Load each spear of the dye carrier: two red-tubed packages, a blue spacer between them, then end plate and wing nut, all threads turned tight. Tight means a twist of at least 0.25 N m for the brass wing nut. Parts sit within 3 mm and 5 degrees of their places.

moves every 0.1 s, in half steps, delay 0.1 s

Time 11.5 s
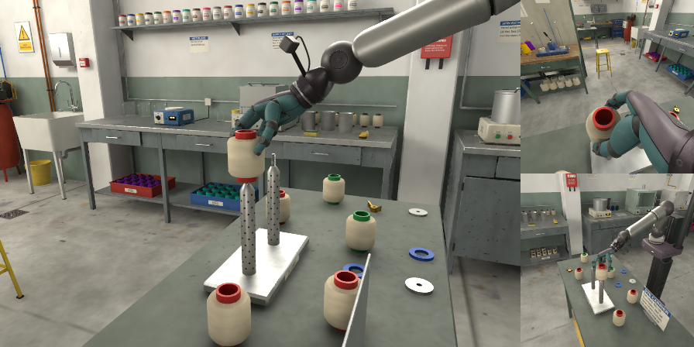C516 R491537429450579465443500582066t515506625i524586625m506588625r490542556l478541551e612461399

R504558502
R504570502
R504586502
R504600500
R502606502
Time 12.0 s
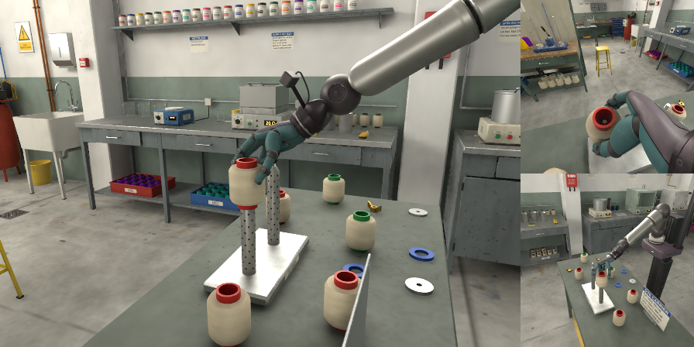C516 R491552429450579465443500582066t515506625i524586625m506588625r490542556l478541551e607465402

R504608502
R504608502
R504606502
R504602500
R504586500
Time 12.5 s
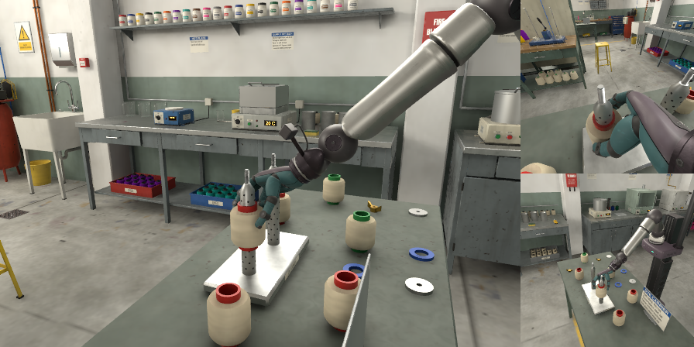C516 R491573429450579465443500582066t515506625i524586625m506588625r490542556l478541551e598474409

R504566502
R504544502
R504530502
R502516500
R502506500
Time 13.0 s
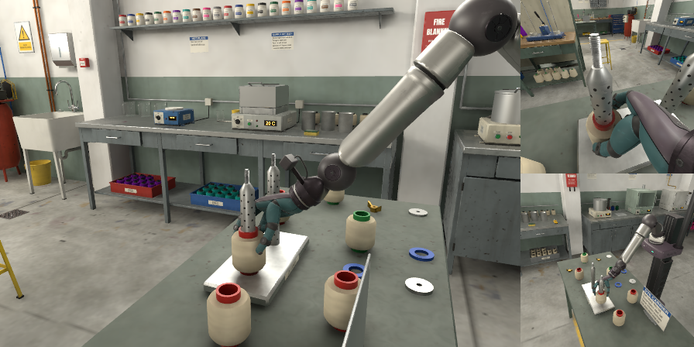C516 R492588429450579465443500582066t515506625i524586625m506588625r490542556l478541551e593482413

hold
hold
Rt501511500i499494500m500495500
R504496502t499500500i500499500m500499500
R510484508t500498500i500502500m500502500
R520470514t500497500i500505500m500504500
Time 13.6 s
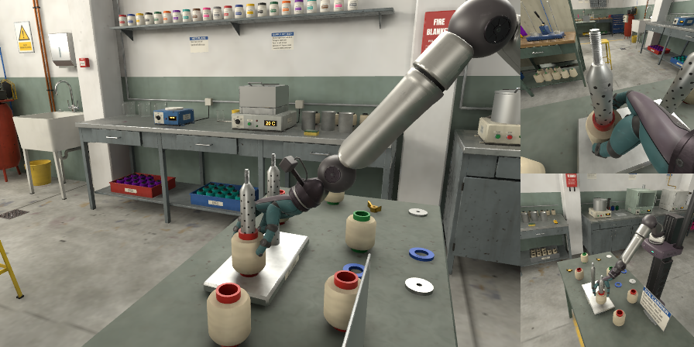C516 R492589429450579465443500582069t515504624i524586625m506589625r490542556l478541551e592483414

R530450521t500494500i500509500m500508500r500499502l500499501
R542438525i500508500m500506500l500498505
R556434517500496500500i500504500r500499506
R572438505500494500500r500499504
R582442478500488500500l501500502
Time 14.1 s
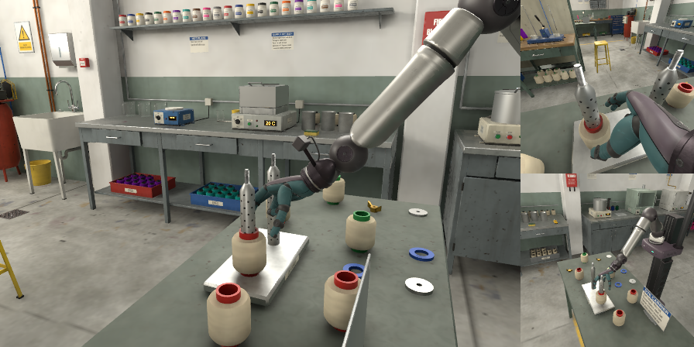C516 R498579432450579465443500582084t515498624i524596626m506596625r490541559l478539555e598473418

R583448452500482500500r500500502l501500502
R561458423500478500500r500500502
R532468405498478500500r500500502l500500502
R492482394498478500500r500500502l500500502
R462494393498476500500r500500502
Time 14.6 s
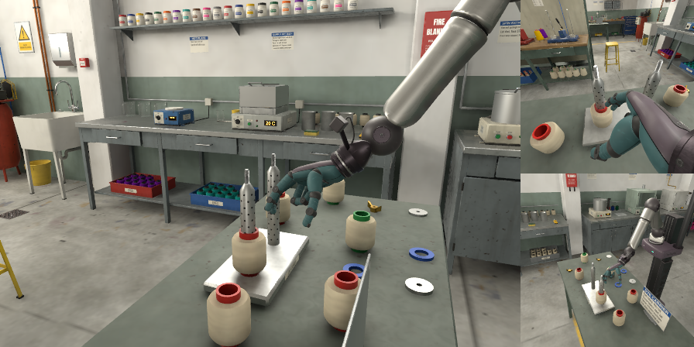C516 R512569422454579460434500575084t515497624i524596626m506596625r490540564l479539558e608460422

R434508399500476500500r500500502
R418518410500476500500
R413530424500478500500
R419538438500482502500
R439540457498488502500
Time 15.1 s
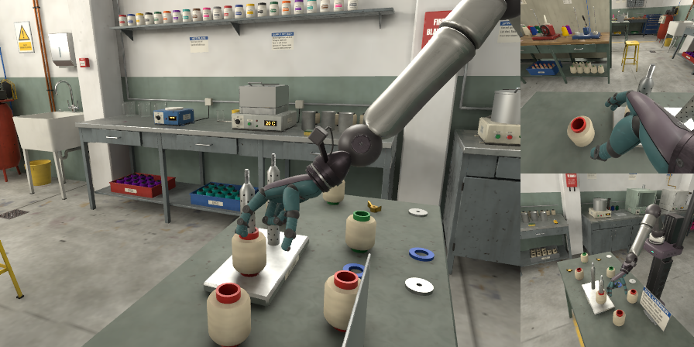C516 R497572399463579452421500561084t515497624i524596626m506596625r490540566l479539559e602468415

R461534471
R482520486
R494508494
R500502500500500500500
hold
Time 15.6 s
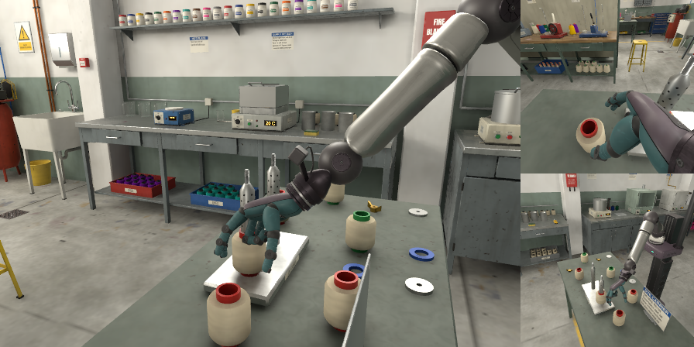C516 R490578394464579450419500558084t515497624i524596626m506596625r490540566l479539559e595478414

hold
hold
R500512494t500499500i500501500m500501500
R494526486
R488546476
R483556472502498502500
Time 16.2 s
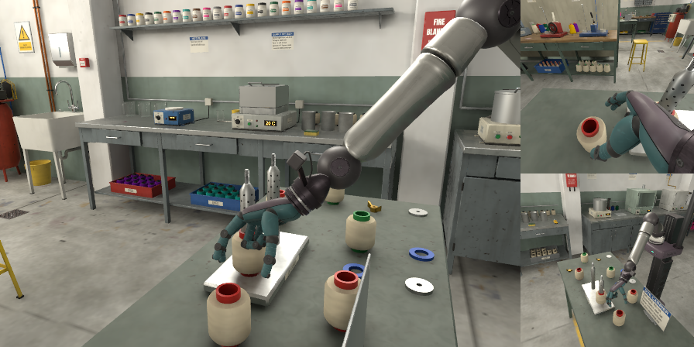C516 R489581392465579450419501558086t515496624i524597626m506597625r490540566l479539559e594479413

R481558470
R483556472
R486548474
R490538482
R494522488
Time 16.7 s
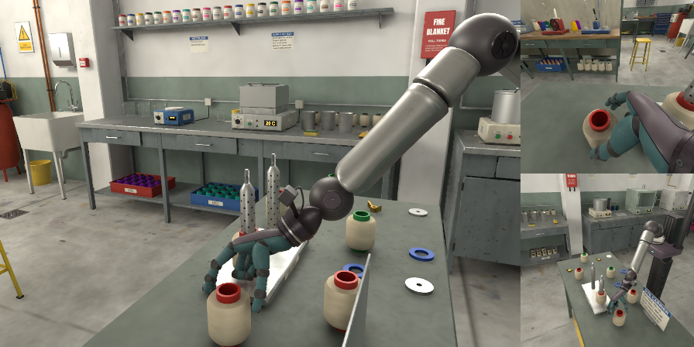C516 R485592387465579450418500557086t515496624i524597626m506597625r490540566l479539559e590491407

hold
R502500500
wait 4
R502496500
hold
hold
hold
Rt500505500i500496500m500495500
hold
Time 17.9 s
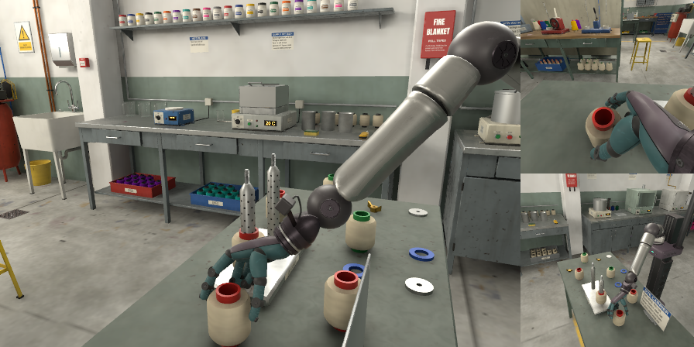C516 R484595385464579450418499557086t515496624i524597626m506597625r490540566l479539559e589494405

Rt500505500i500496500m500495500
Rt500504500i500496500m500495500
Rt500505500i500496500m500495500
Ri500496500m500495500
Rt500504500i500496500m500495500
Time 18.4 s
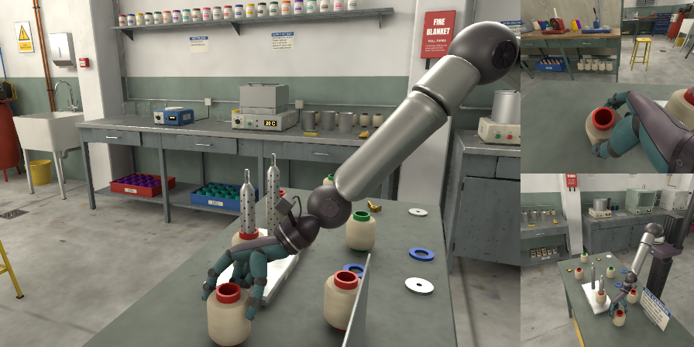C516 R484595385464579450418499557071t515504624i524590626m506589625r490540566l479539559e589494405

Rt500499500i499500500m501500500
Rt500508500i499497500m500497499r500500499
Rt501518500i499494500m500493499r500500497l500500498
Rt501524499i499490500m500489499l501500497
Rr500500497
Rt501522498i499488500m500488499r500500497l501501498
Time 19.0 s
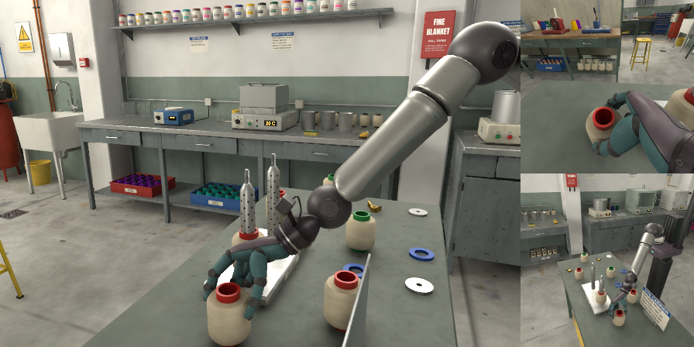C516 R484595385464579450418499557066t515507625i524588625m506587625r490540564l479539557e589494405

Rr500500497l501501498
Rm500488498r500500497l500500498
Rr500500497l500500498
hold
R504494502r500501498l500501498
R504490502
R504476502
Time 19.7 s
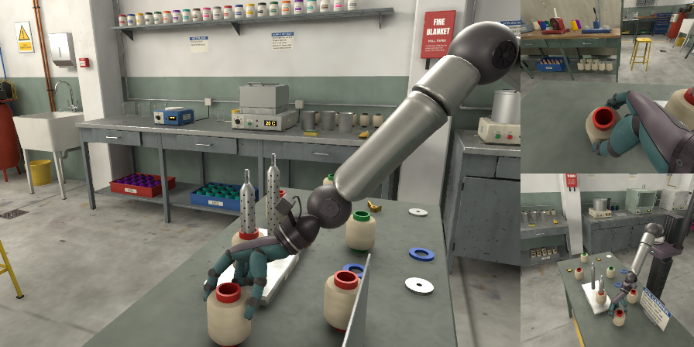C516 R484595385464579450418499557066t515506625i524587626m506586625r491540558l479540553e589494405

R502458502i500489500r499501499l500501499
R506432512500502500500
R513410528500504500500
R527394546500508500500t501523498r500501499
R541388561500512500500
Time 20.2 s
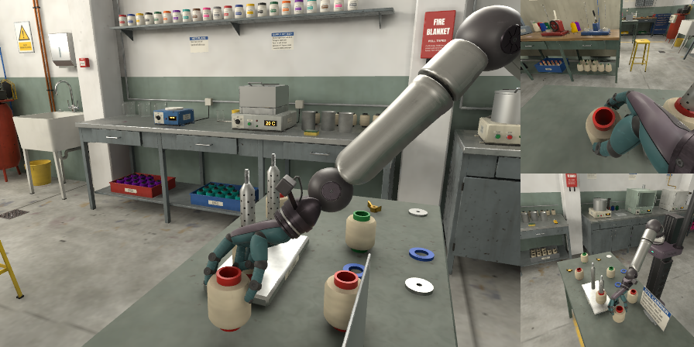C516 R484588386464579450418499558066t515506625i525587626m506586625r490541557l478542551e592487405

R555390571500516500500
R567396573500516500500
R575400577500518500500
R579404579500518500500
R576406583502520498500
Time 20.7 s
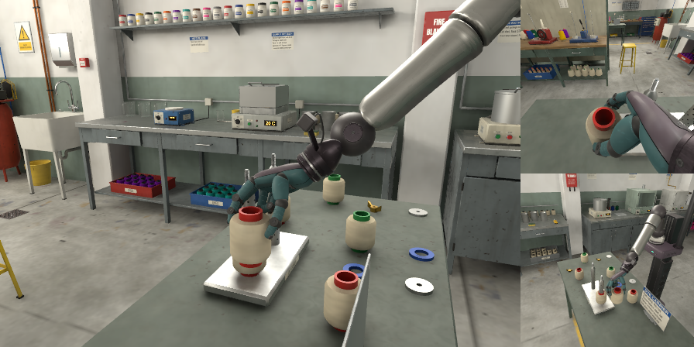C516 R495563401459579454425499566066t515506625i525587626m506587625r490542556l478542551e605466407

R568408589502520498500
R554408595502520498500
R540410605500518500500
R524414614500518500500
R510418618500518500500
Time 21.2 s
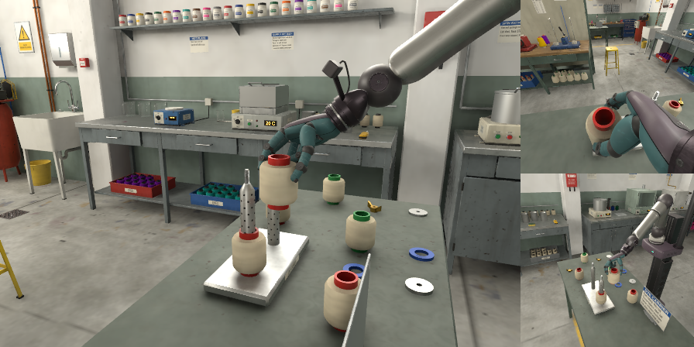C516 R508544420453579461435499576066t515506625i525587626m506587625r490542556l478542551e621452406

R498424620502520500500
R492430624502520500500
R490442626502518500500
R490456628500514500500
R494474614500510500500
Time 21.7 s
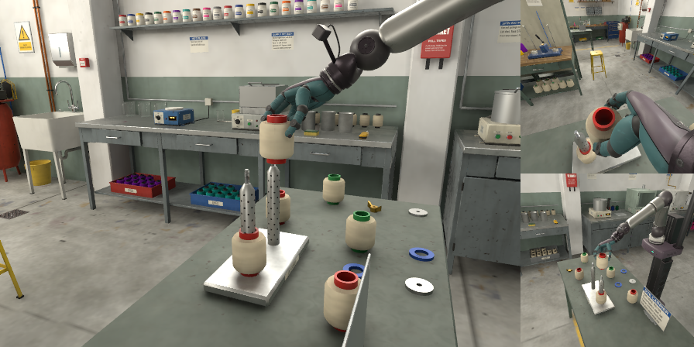C516 R507528445448580469447499585066t515506625i525587626m506587625r490542556l478542551e624449409

R502492588
R505500556
R507502528
hold
hold
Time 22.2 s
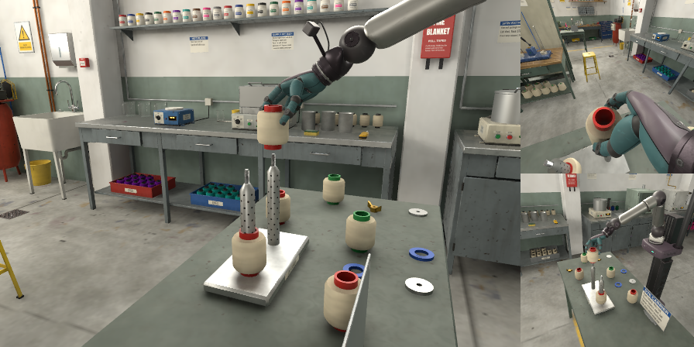C516 R507526463447580471450499587066t515506625i525587626m506587625r490542556l478542551e621450418

hold
Rt503523498i498490500r500501499
hold
hold
hold
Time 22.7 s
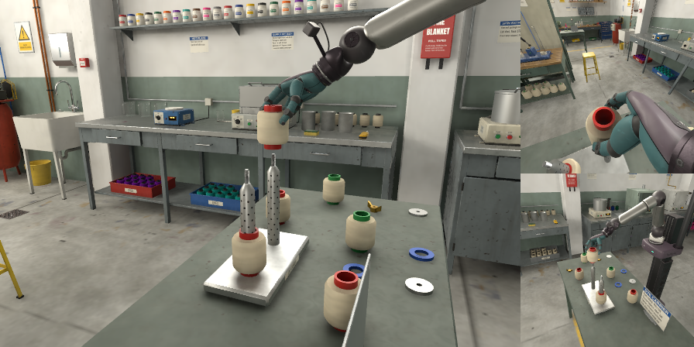C516 R507526463447580471450499587066t516506625i524588626m506586625r490543556l478542551e621450419

hold
R504512502502500500500
R504524502t500522498
R506544502502502498500
R504552502
R504560500
